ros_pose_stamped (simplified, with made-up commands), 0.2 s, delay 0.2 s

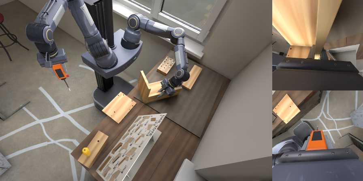R 98 -500 356, 0 0 -100, -51 -86 0, 42. L 519 -111 79, -30 -48 -82, 84 -55 1, 16. Base. Camera 653 -681 970, -26 47 -84, 79 60 9
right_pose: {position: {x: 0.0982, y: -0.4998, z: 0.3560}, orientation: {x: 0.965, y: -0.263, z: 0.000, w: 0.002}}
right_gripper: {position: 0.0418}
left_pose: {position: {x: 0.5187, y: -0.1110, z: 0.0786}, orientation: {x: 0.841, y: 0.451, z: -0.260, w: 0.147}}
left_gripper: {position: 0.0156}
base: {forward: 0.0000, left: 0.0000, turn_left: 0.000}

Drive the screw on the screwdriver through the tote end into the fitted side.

right_pose: {position: {x: 0.1205, y: -0.4873, z: 0.3290}, orientation: {x: 0.944, y: -0.318, z: -0.039, w: -0.072}}
right_gripper: {position: 0.0321}
left_pose: {position: {x: 0.5192, y: -0.1104, z: 0.0778}, orientation: {x: 0.842, y: 0.452, z: -0.255, w: 0.144}}
left_gripper: {position: 0.0004}
base: {forward: -0.0001, left: 0.0001, turn_left: 0.000}
